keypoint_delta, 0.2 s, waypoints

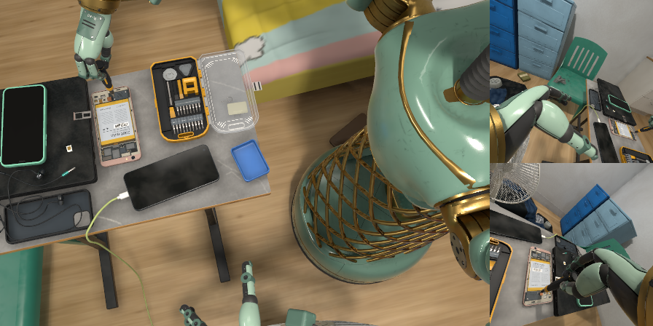R -242 735 398, -9 99 -5, -44 -9 -89, 5, tips 13 30 104, 20 49 105, 6 47 105. L -34 640 28, -38 45 81, 78 -32 54, 81, tips 13 10 103, 18 -89 104, 3 -89 105. Camera 853, 0 95 30, 100 0 0

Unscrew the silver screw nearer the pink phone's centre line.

R502500499498500495499501506t501509497i498494498m500496498 L500500500500500500500500500
